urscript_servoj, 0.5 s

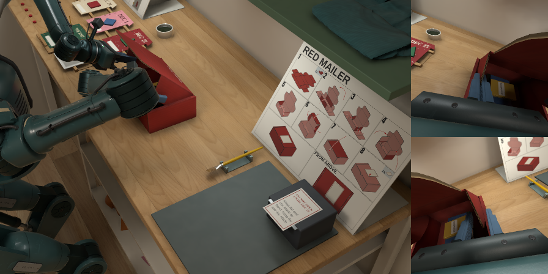R joints 118 26 -122 131 -142 83 -54, 485 -100 122, 87 -6 -48, -12 -99 -9, 30. L joints 116 30 -120 130 -145 78 -61, 495 98 122, 87 -1 -49, 4 -100 8, 2. Torso joints 267. Base. Camera 16 -1075 965, 39 61 -68, 84 -54 0
servoj([2.0577, 0.4601, -2.1214, 2.2801, -2.4772, 1.4504, -0.9472]) # right
rq_move(185) # right
servoj([2.0234, 0.5304, -2.0954, 2.2692, -2.5292, 1.3695, -1.0607]) # left
rq_move(250) # left
set_torso([0.267])
set_base([0.000, 0.000, 0.0000])

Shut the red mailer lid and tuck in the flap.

servoj([2.2163, 0.5820, -1.9735, 2.2807, -1.9531, 1.3132, -1.3150]) # right
servoj([2.0213, 0.5335, -2.0953, 2.2681, -2.5295, 1.3639, -1.0575]) # left
rq_move(255) # left
set_base([0.000, 0.000, -0.0002])
